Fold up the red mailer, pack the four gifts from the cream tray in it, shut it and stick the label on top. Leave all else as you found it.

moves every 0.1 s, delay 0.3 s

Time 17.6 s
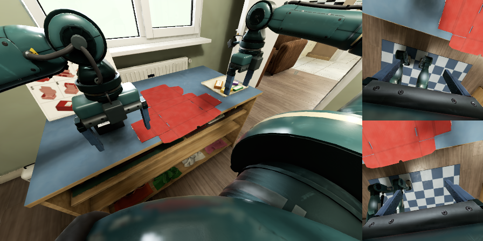C543 R556558358500600500581500558110e607511303 L465560301500600500582500558110e405520259 E464543

hold
R500498500 L500498500
R500492500e500492500 L500492500e500492500
R500484500e500483500 L500483500e500483500
R500477500e500478500 L500477500e500478500
R500473500e499477500 L500473500e501476500
R500475500e499478500 L500476500e501477500
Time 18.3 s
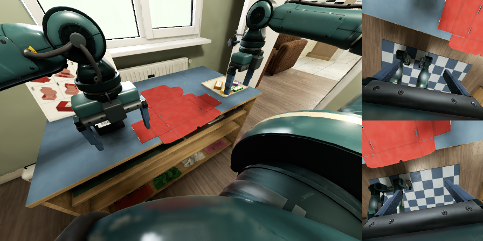C543 R556557358500600500581500558110e607511303 L465560301500600501582500558110e405520259 E464543

R500480500e500480500 L500480500e500480500
R500482500e500481500 L500482500e500481500
R500483500e500482500 L500482500e500482500
R500482500e500482500 L500482500e500482500
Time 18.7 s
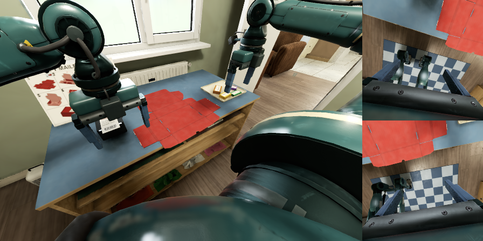C543 R556556358500600500581500558110e607511303 L465558301500600500582500558110e405520259 E464543

R500482500e500482500 L500482500e500482500
R500486500e501483500 L500486500e499484500
R500493500e501489500 Le499490500
hold
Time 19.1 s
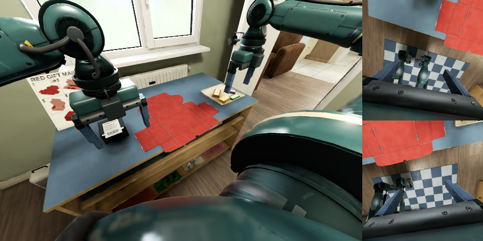C543 R556556358500600500581500558110e607510303 L465558301500600500582500558110e405519259 E464543

hold
L500499500
hold
hold
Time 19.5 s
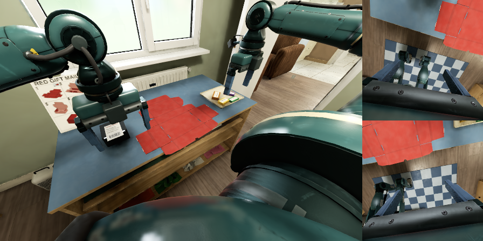C543 R556557358500600500581500558110e607511303 L465560301500600500582500558110e405520259 E464543

R500500500e503512504
Re504526510
Re503531512
R501500500e501531512
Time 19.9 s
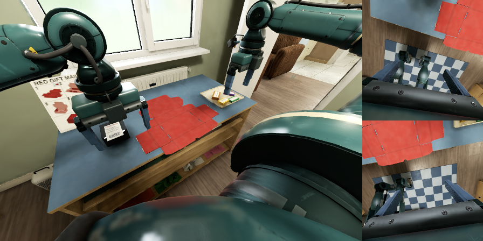C543 R556557358500600500581500558110e608513304 L465560301500600501582500558110e405520259 E464543

Re499527511
Re498522509
Re497519509
R500500500
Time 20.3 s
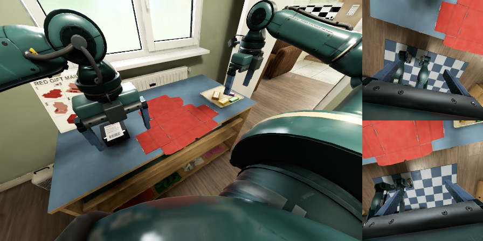C543 R556558358500600500581501559110e608523308 L465560301500600501582500558110e405520259 E464543

Re499508504
hold
Re499506503
hold
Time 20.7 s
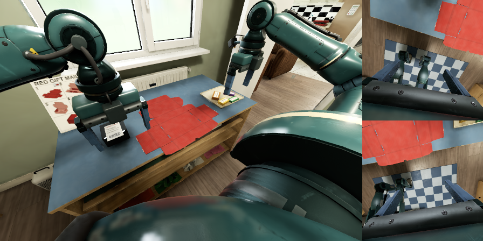C543 R556558358500600500581500559110e607532312 L465560301500600501582500558110e405520259 E464543

Re500505503
hold
hold
R479508499500500500460e491508512 L525482493496494482460
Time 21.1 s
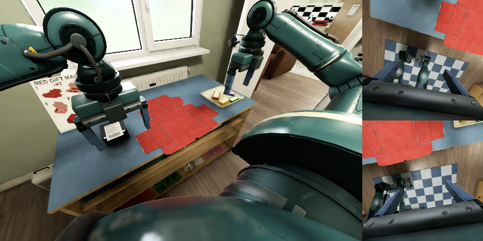C543 R556557358500600500581500559110e607533312 L465560301500600501582500558110e405520259 E464543

R458516499500500501460e481511523 L550463486492487463460e497506499
R449519499499500501460e476510527 L553448485488484457460e492521498
R450517499500500501460e474509526 L547437484486485457460e494525500
R451518498499500501460e471510526 L538426484483486458460
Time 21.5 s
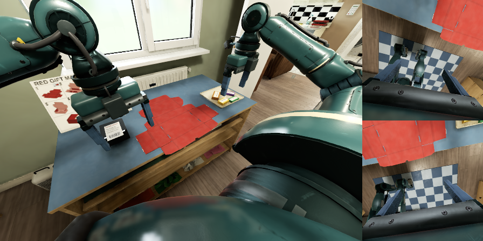C543 R550560358499600499581501559101e605536315 L473555299518598497577488563100e404521259 E464543

R451519498499500501460 L528418485480487458460
R450519499500500502465 L516413487477488459466
R450519498499500502500 L504409489474490460500
R451518498 L491409491472493461500
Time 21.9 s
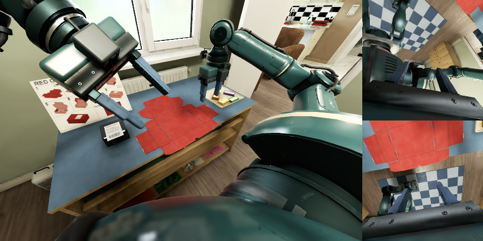C543 R525569357498600498581502558061e590541329 L493522291579560487540466585060e401530258 E464543

R451518498e463504517 L480410494471495462500
R451518499500500501500e464502514 L468415499469497464500
R451517499500500502500e461505512 L459420505467499465500
R450519498499500502500 L452429519468496465500
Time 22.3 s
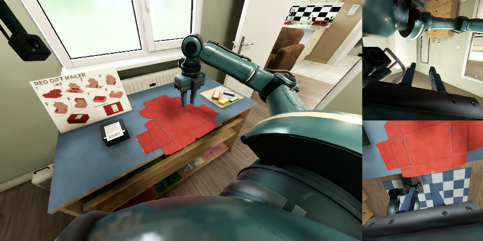C543 R506577356497600497581504558035e578545336 L492488287598509485516484597035e400535258 E464543

R450519498499500502500 L445441535469490466500
R451519498 L436454551470484467500
R451518498500500502500 L428466560471479467500
R451518499 L418480562472477466500
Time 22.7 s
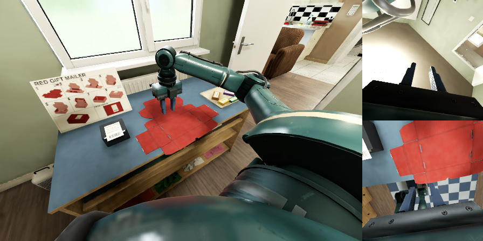C543 R482586356495600496581506558035e555549342 L470452295587450505512529595035e396539254 E464543

R454517499499500501500 L410494559472477465500
R472510499 L404509552473477464500
R490503500 L400522545475476463500
L400538535477476462500e490500484
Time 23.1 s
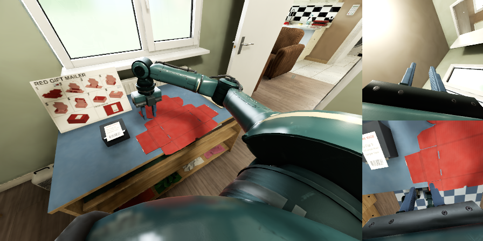C543 R463593355494600495581508558035e541552343 L441442318552429547507559581035e391538248 E464543

Re501501500 L401551527479476461500e494506490
L412565520479480461500
R501500500 L427576514480485460500
L448586512480492458500
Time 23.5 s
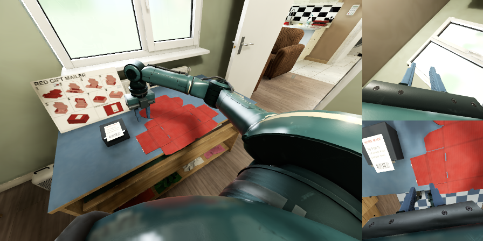C543 R458595355494600495581508558035e534552342 L399454336492440580522577560035e384535239 E464543

L465594512480497457500
L478600506480498457500e500519497
L487604499479496458500e500518496
L495605489476494459500
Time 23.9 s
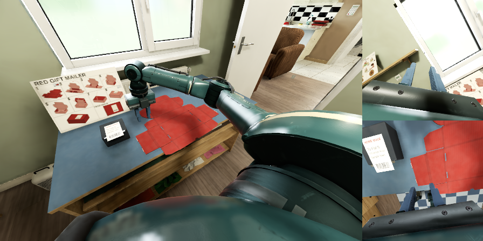C543 R458595355493600495581508558035e534553342 L371488342453485587559568543035e383541236 E464543

L503604481475492461500
L510603470473490463500
L516598461471488464500
L522589451469487466500e502518494
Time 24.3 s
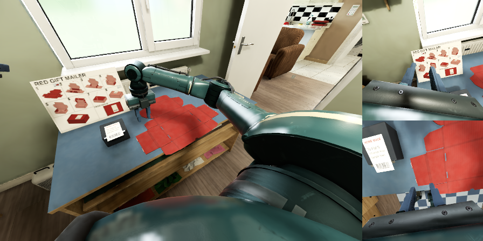C543 R458595355493600495581508558035e534553342 L366533340457543579589532531035e383550235 E464543

L527581443467486468500
L530570435465485471500e501516490
L529556437467486474500e495504485
L518531460479492484500e494497488
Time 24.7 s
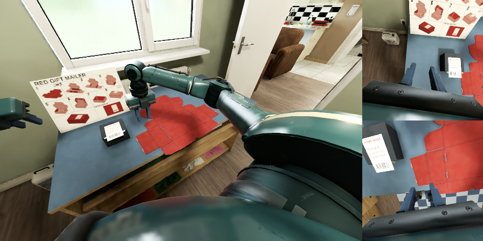C543 R458595355493600495581508558035e534553342 L374575322482588543591498542035e385560232 E464543

L505509485492497495500e497496496
hold
hold
hold
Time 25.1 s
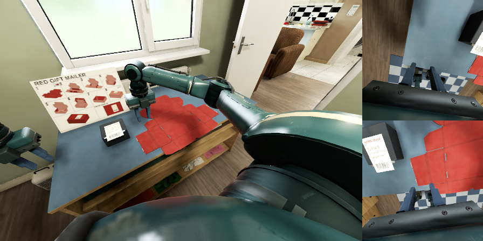C543 R458595355493600495581508558035e534553342 L384595301507600506581491558035e383564227 E464543

L500500500
hold
B501497500
B502493500
B503490500
B503487500
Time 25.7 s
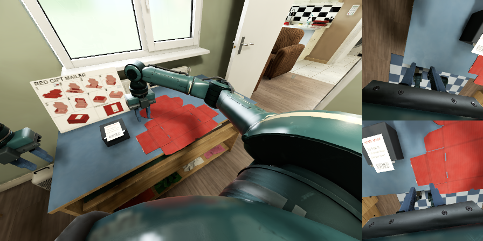C543 R458595355493600495581508558035e534553342 L384594301507600505581491558035e383563227 E464543

B504484500
B505481501
B506478501
B507475500
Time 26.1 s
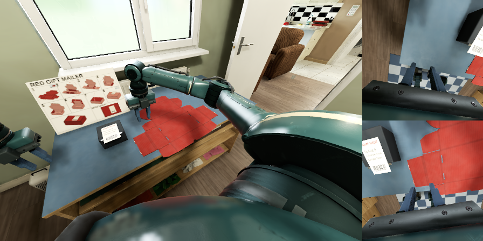C543 R458595355494600495581508558035e534553342 L384595301507600505581491558035e383563227 E464543

B507473500
B508471500
B508468501
B509467501
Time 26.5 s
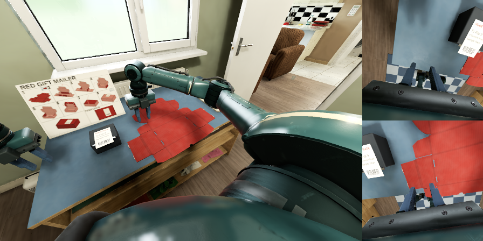C543 R458595355494600495581508558035e533553341 L384595301507600505581491558035e382563225 E464543

B509465501
B510464500
B510462500
B510462501
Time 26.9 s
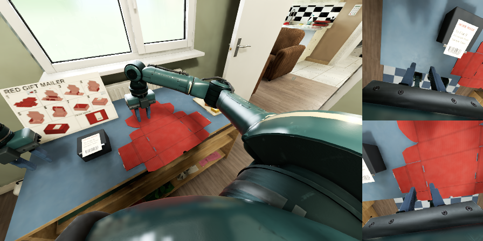C543 R458595355494600495581508558035e534553342 L384595301507600505581491558035e383563227 E464543

B510461501
B511461501
B511462500
B510462500
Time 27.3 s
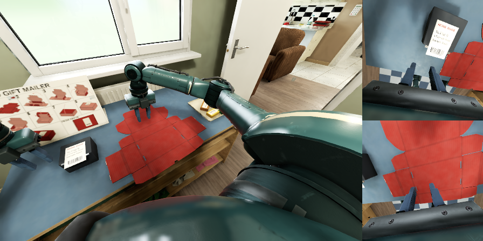C543 R458595355493600495581508558035e533553340 L384594301507600505581491558035e382563225 E464543

B510462501
L500500500 B510463501
B509465501
B509466500
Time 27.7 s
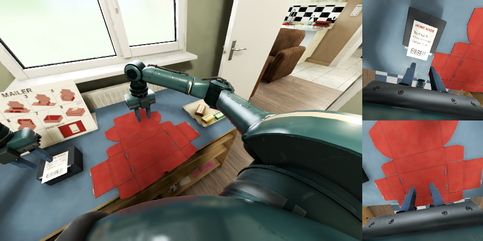C543 R458595355493600495581508558035e534553342 L384594301507600505581491558035e383563227 E464543

B509467500
B508470500
B507472501
B507474501
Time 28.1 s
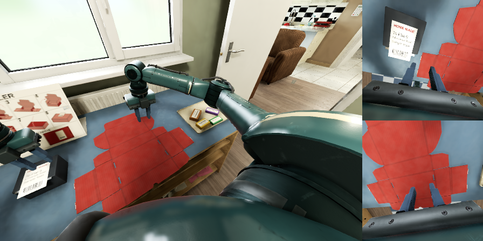C543 R458595355493600495581508558035e534553342 L384595301507600505581492558035e383563227 E464543

B506477501
B506480500
B505483500
B504486500
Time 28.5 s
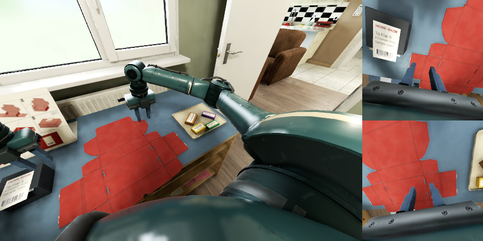C543 R458595355493600495581509558035e534553342 L384595301507600505581492558035e383563226 E464543

B503489500
B502492500
B501495500
hold
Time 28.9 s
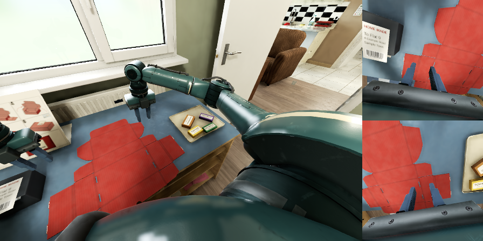C543 R458595355493600495581508558035e534553342 L384595301507600505581492558035e383563227 E464543

hold
hold
E504501
E524505
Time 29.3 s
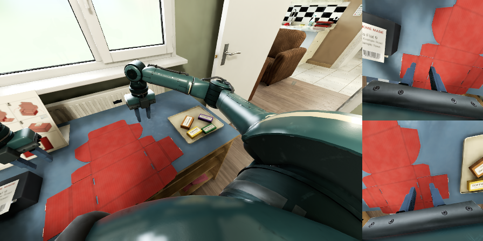C543 R458595355493600495581508558035e534553342 L384595301507600505581492558035e383563227 E464543

E555511
E586517
E606522
E608522
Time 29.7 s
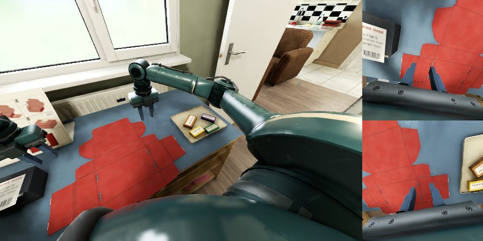C544 R470594358493600495586508551035e544552339 L391594311507600505586491551035e384563237 E469544

E589518
E556511
hold
hold
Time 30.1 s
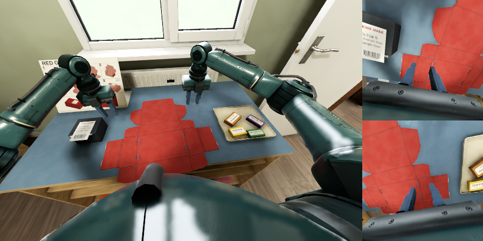C549 R522593362492600498599508514035e583551315 L431593349508600502599491514035e396561283 E492548

hold
hold
hold
hold
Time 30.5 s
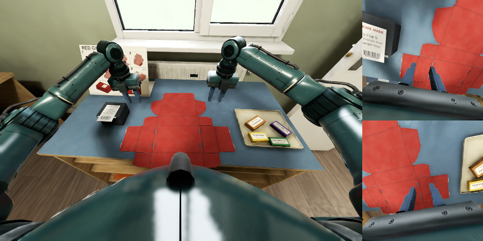C550 R540592358492600500600508500035e594550303 L448592358509600500600491500035e404561298 E500550

R503528501 L503528501e497503497
R506555501 L507555501e500513494
R508565501 L507565501e505522493
R507557501 L507558500e508522494
R504536501 L504537500500500500500
R501514501 L502514501
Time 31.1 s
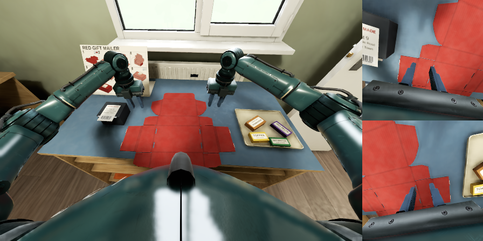C550 R542604358492600499600508500035e594555301 L450604358508600500600492500035e404563297 E500550

L501504500
R501501500
hold
R500500500
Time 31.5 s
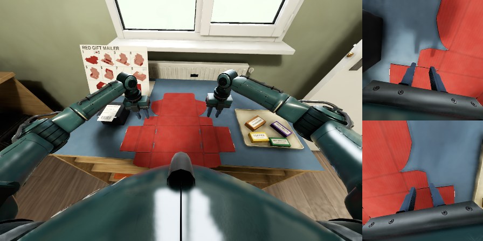C550 R544620358492600499600508500035e594562299 L452620359508600500600492499035e407570295 E500550

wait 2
R501514498 L499510501
R502527497 L498519503
R502528497500501501500 L498522502
R500520499 L500518501
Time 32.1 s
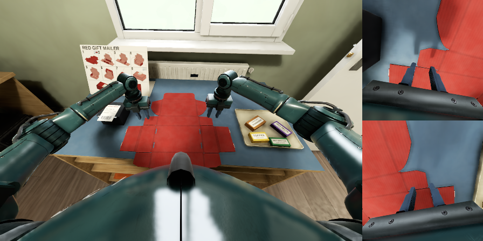C550 R544621358492600500600508500035e594563299 L452621359508600500600492500035e407570295 E500550

R500514500 L500514499
R500510500 L500510500
hold
hold
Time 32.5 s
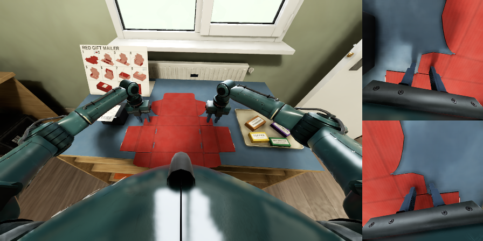C550 R544632357491600500600509499035e593567297 L451630359508600500600492499035e409573294 E500550

R494505499 L505505499499499499500
R488503499500501500500 L510503499
R487503499 L512503499
R491501499 L510502499
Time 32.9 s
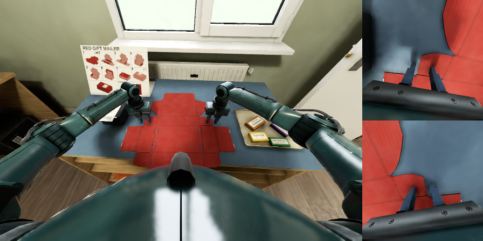C550 R544632358491600500600509499035e593567298 L451630360508600501600492500035e409573295 E500550

R493495499 L508496499
R494489501 L509489501
R496485511 L513485512
R500487521500500503500 L518487522
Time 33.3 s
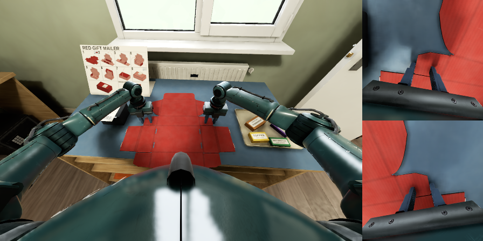C550 R542632357493600500600507498037e591567298 L454630359507600500600493501037e411573295 E500550

R501490526 L521490527500500497500
R499489525500500504500 L523489526501500496500
R490482517500499505500 L525483518501501495507
R479477509500499506500 L528477509501501494500
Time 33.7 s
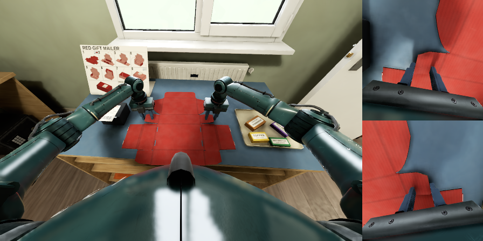C550 R543628362493600500600507498037e590565300 L456626364507600500600493501038e415571299 E500550

R468478503501499507507e491492507 L535478504501500492500
R460484502501499509500e489495506 L541484502500500490500
R455497501500499511500 L547497502500501489500
R455511502499500513500 L546512502500501488500
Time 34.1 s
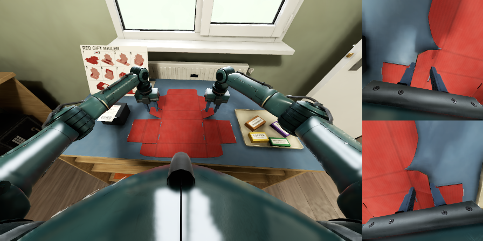C550 R542620370490599500599510497038e584561304 L463618372510599500599490501038e424566305 E500550

R461529502499500515500 L539529502500500485500e514515496
R472541501500500516500 L528541503500499484500
R481538501500500513500 L520535502500500486500
R490520500501500507500 L511519499
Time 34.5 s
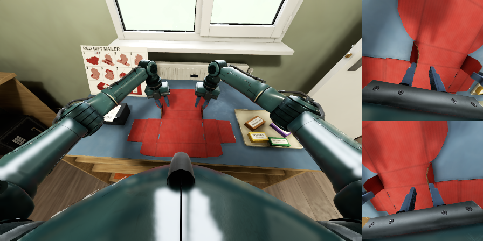C550 R522614371472596501596528498032e576562307 L484613372527596500596473500033e433567307 E500550

R504494500501500497500 L495494500501500503500
R517470499500500489500 L482471500500500511500
R532460499500500483500 L467460500500500517500
R543464498500500480500 L457464498500500520500
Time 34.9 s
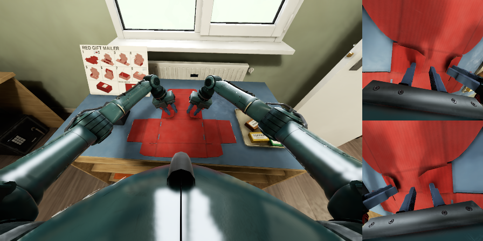C550 R516628370460591501591540498035e573568304 L490625372541591500591459501035e436572304 E500550

R551475492500500484500e529480498 L450476492500500516500
R554487483499500490500e541490488 L446488483499500509500
R555502473e550500477 L445501473499500505500e449506479
R553512467500500498500 L447512466e446509470
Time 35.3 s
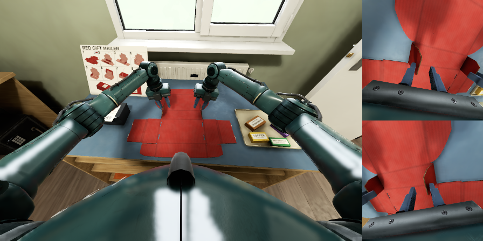C550 R531612369484599501599516498035e583558305 L475610371516599501599484501035e426564306 E500550

R551520462 L449521461
R545526461 L454526461
R536534467499500499500 L463533467499500501500
R526537477 L474536476
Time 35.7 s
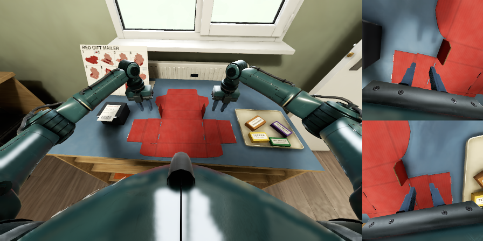C550 R555614357490600501600510498035e605559292 L451612359510600501600490501035e403567294 E500550

R514531488 L486531487
R505521496 L496521496
R501514500 L499514500
R500509500 L500509500
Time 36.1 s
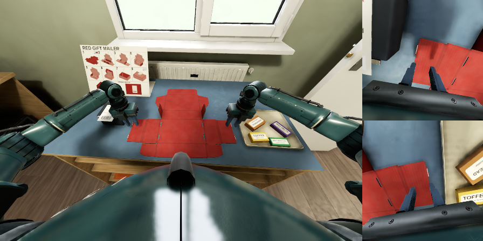C550 R569628344491600500600509498035e614563281 L437626346509600500600491501035e393572282 E500550

R500505500 L500505500
hold
hold
R494504498 L504504501499503500500
